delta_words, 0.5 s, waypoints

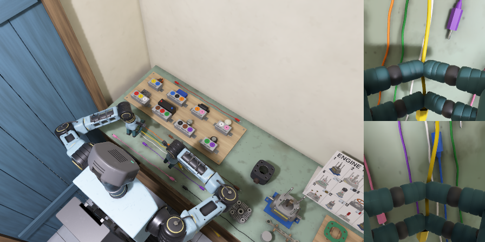R -80 1342 588, -8 98 19, 73 -7 67, 0, tips 19 -4 109, 19 7 109, -19 5 110, -19 -5 110. L -291 1343 770, 13 99 3, -45 9 -89, 0, tips 19 5 110, 19 -7 110, -19 -6 111, -19 6 111. Base. Camera 1408, -3 85 53, 100 3 0

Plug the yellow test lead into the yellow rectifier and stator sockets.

R right 104 up 64 away 26 tipaway 24 cw 8 tipleft 17t500518482i500476471m500475468r500524469 L right 133 up 60 near 33 tipaway 1 ccw 26 tipright 22t500492494i500512491m500512490r500488491 B500500500
